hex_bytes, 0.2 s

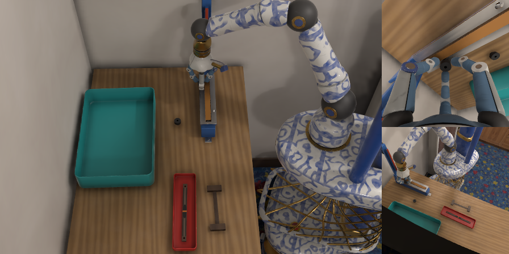R 14 1358 1219, -1 100 0, -88 -1 -48, 28, tips 0 -22 147, 19 11 146, -19 11 147. Camera 1448, -1 80 60, 100 2 0

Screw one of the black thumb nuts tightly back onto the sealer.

7FD7FC7FA8077E5271CD8800800800800800800800800800
